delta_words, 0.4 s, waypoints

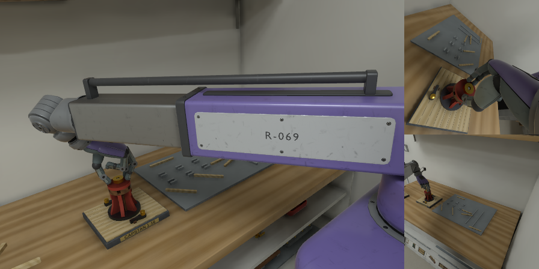R -249 368 662, 0 100 0, 88 0 48, 33, tips 16 23 122, 25 70 123, 6 71 123, -8 28 68, -17 30 59. Base. Camera 498, -3 37 93, 100 7 0

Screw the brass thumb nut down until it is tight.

R down 1 ccw 18 open 2t499500500i500503500m500503500r500502507l500501509 B500500500
